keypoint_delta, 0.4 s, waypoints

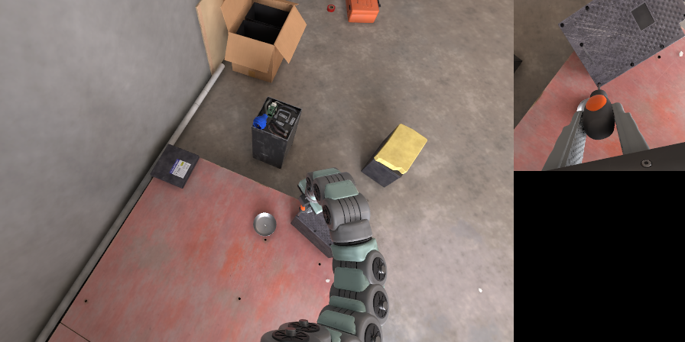R 179 890 218, 0 100 0, 47 0 -88, 34. Base. Head -26 69. Camera 1287, 0 93 36, 100 0 0

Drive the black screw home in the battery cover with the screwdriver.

R499504500543500495459501508 B500500500
